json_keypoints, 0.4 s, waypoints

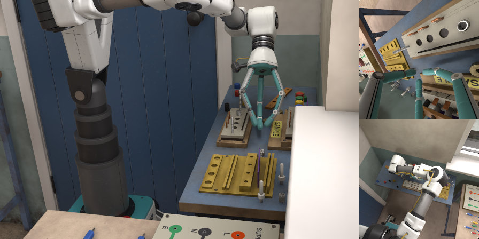R 563 -177 53, 4 -66 -75, 78 50 -39, 18, tips 0 -15 199, 14 8 200, -13 7 200. Base. Camera 668 -1287 569, -25 88 -41, 97 25 -7
{"arm": {"points": [557.9, -98.1, 143.9, 547.9, -186.2, 60.8, 577.6, -167.2, 45.9], "thumb": [0.0, -15.5, 199.4], "index": [13.8, 7.9, 200.1], "middle": [-13.3, 7.5, 199.8]}, "base": [0.0, 0.0, 0.000]}

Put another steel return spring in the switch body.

{"arm": {"points": [575.0, -125.6, 116.2, 555.7, -218.0, 39.7, 589.2, -205.9, 26.2], "index": [13.9, 7.8, 200.1], "middle": [-13.2, 7.5, 199.8]}}
